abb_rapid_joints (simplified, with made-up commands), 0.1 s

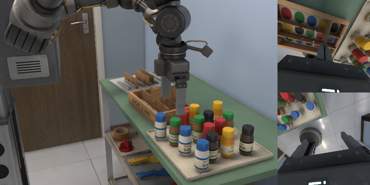R joints -30 132 21 122 -57 22 147, 419 -428 1051, 0 0 -100, 0 -100 0, 110. L joints 100 -2 -119 78 -63 16 5, 553 23 903, 0 0 -100, 22 -97 0, 2. Torso joints 741. Base. Camera 167 -1150 1375, 21 91 -36, 97 -23 -2
T_ROB_R: MoveAbsJ [-30.1,132.0,21.1,121.7,-57.0,21.6,147.1], v10, fine, tool0;
T_ROB_R: g_MoveTo 110.0;
T_ROB_L: MoveAbsJ [100.4,-2.4,-119.1,78.2,-62.8,16.0,4.7], v10, fine, tool0;
T_ROB_L: g_MoveTo 2.3;
Set_torso [741.3];
Set_base [0.0,0.0,0.0];

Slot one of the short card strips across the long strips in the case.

T_ROB_L: MoveAbsJ [99.9,-4.0,-119.8,76.1,-62.4,16.7,2.5], v100, fine, tool0;
T_ROB_L: g_MoveTo 0.3;
